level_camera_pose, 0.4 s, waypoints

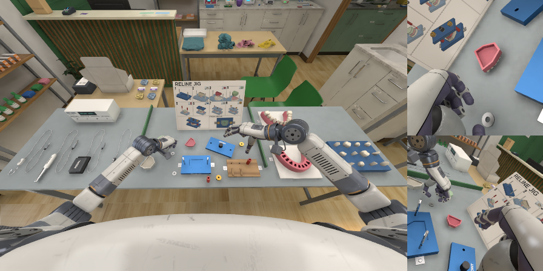R 146 504 322, -32 95 2, -76 -27 59, 96, tips 15 -12 123, 23 106 124, 6 106 125, -10 40 66, -21 39 60. L -183 682 381, 0 100 0, -49 0 -87, 18, tips 17 -24 107, 17 -70 107, 6 -43 74, -10 -40 66, -22 -39 59. Base. Head 0 54. Camera 712, 0 81 58, 100 0 0
R537626331468595502424473559096t500500500i500500500m500500500r500500500l500500500 L454671345500600500451500413018t500500500i500500500m500500500r500500500l500500500 B500500500 E500500

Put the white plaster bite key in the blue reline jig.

Rr500500501 L454666345500600500451500413018
